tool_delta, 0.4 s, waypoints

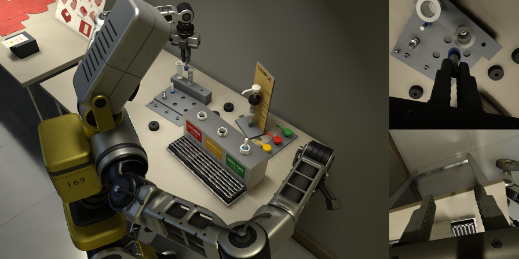R 273 818 504, 0 100 0, -76 0 -65, 50. L -37 852 1237, 0 100 0, 96 0 -27, 9. Base. Camera 1062, 0 72 70, 100 0 0

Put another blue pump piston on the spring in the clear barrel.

R500500500 L525512496501499489497 B500500500
